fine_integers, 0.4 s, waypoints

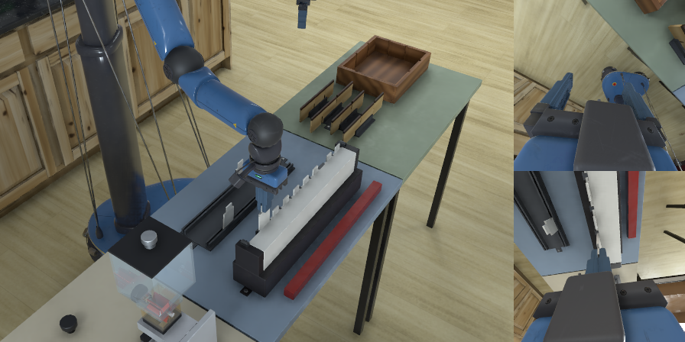R 461 -603 210, 0 0 -100, 87 -49 0, 3. L 501 395 202, 0 0 -100, 0 -100 0, 94. Base. Camera 552 -1627 1202, -8 75 -65, 99 11 0
46140,-60256,21004,-27067,-15928,-49,275,50076,39517,20179,-31415,0,6,9400,0,0,0

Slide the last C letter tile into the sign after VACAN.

46178,-60244,16049,-27127,-15887,-76,0,50082,39551,20167,-31416,0,4,9400,7,6,2
